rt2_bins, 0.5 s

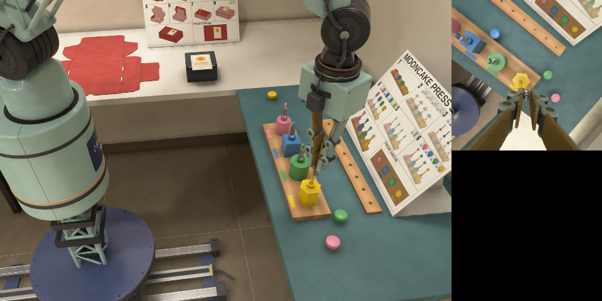R 728 -315 991, 1 -1 -100, 50 -87 2, 14. Base. Camera 417 -946 1627, 10 73 -67, 99 -14 0

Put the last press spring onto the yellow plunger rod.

0 130 143 131 128 128 128 243 128 128 128
